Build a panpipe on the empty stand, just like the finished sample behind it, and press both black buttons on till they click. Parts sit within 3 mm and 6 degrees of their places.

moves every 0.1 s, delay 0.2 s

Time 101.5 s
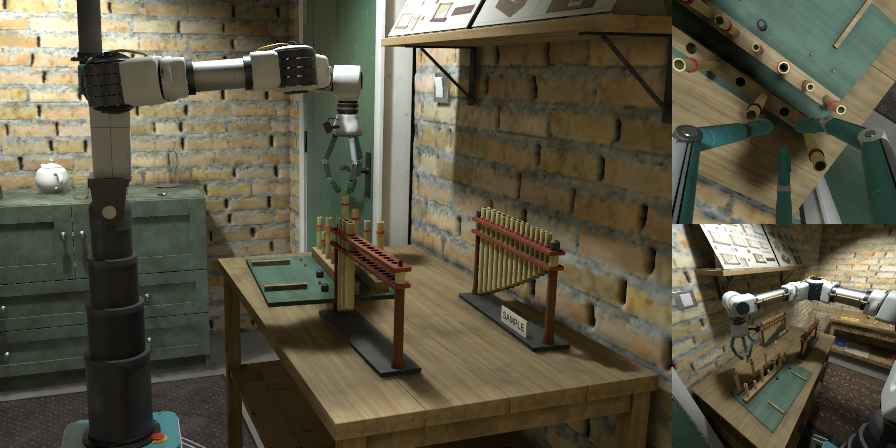C512 R507587749499600500467500594028t500479699i517510700m482510699e475508661

R497504533
R498503519
hold
hold
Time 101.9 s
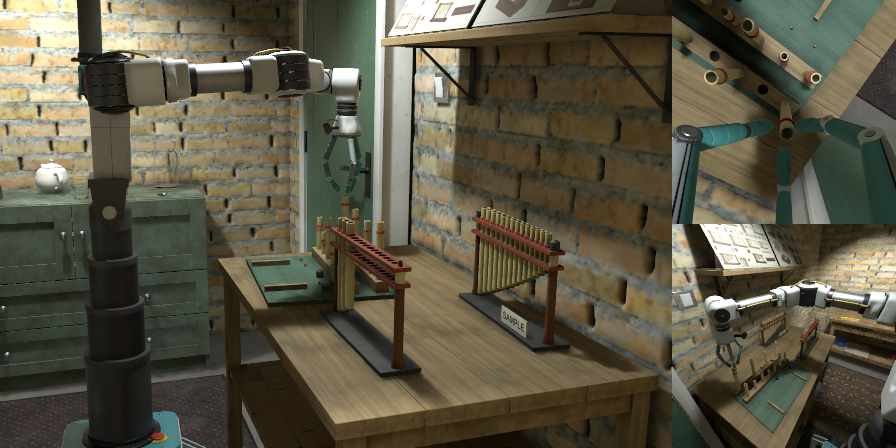C512 R507588764499600500467500594028t500479699i517510700m482510699e471511678

R499500501500500499500
hold
hold
R499506500
R499512500
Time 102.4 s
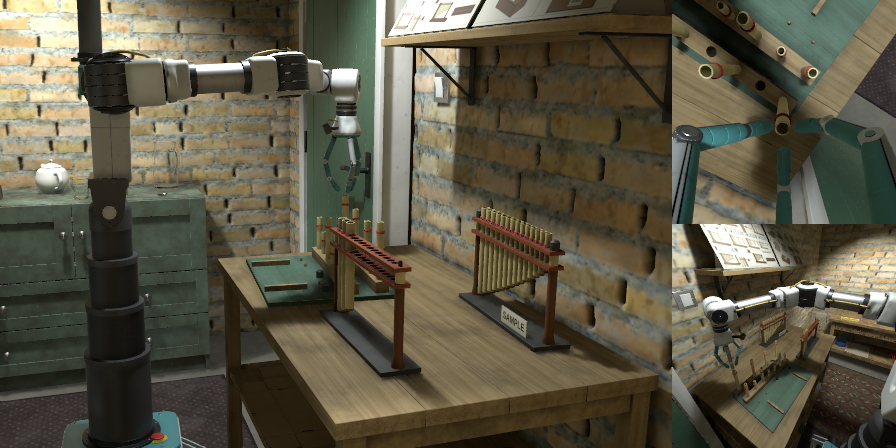C512 R507588765500600500467500594028t500479699i517510700m482510699e470511680

R499517500
R499518500500501500500
R498517501
R498515501
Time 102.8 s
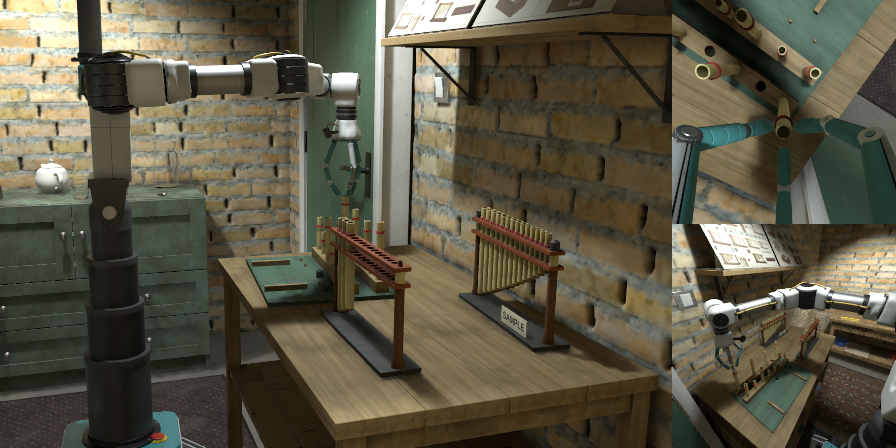C512 R507592765500600500467500594028t500479699i517510700m482510699e470513680

hold
hold
hold
Rt500502500i497498499m502499500
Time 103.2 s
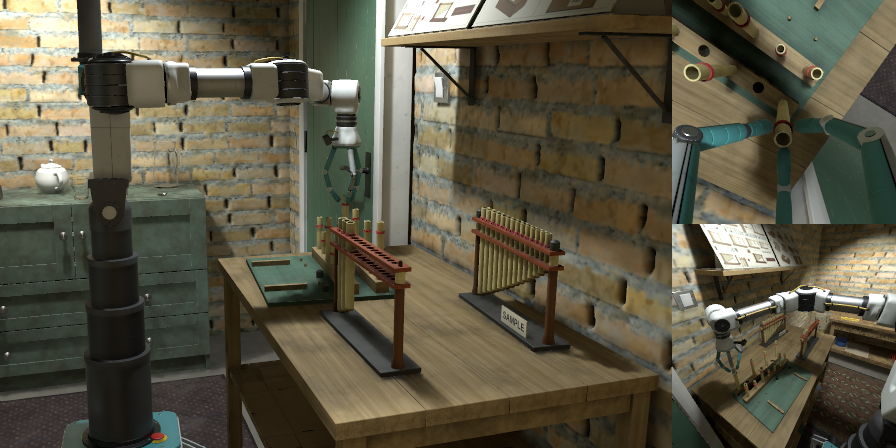C512 R507596765500600500468500595028t500479699i517510700m482510699e470516681

R499501500t500504500i495497499m504498500
Ri495498500m504498500
R499501500t500504500i496498500m504498500
Rt500504500i496498500m504498500
Rt500504500i496497500m504497500
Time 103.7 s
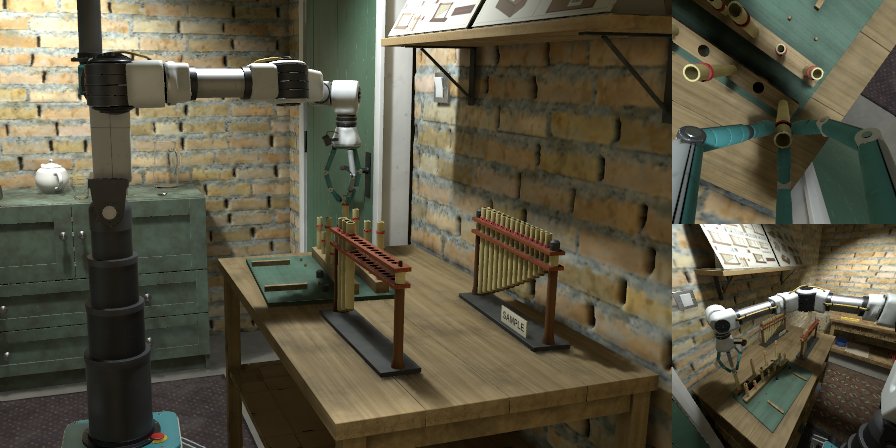C512 R507596765500600500468500595020t500483699i513507699m486508699e470516681

Rt500501500i499499500m502499500
Rt500505498i493496497m507496497
Rt500510496i487493494m513492494
Rt500512495i485491493m516491493
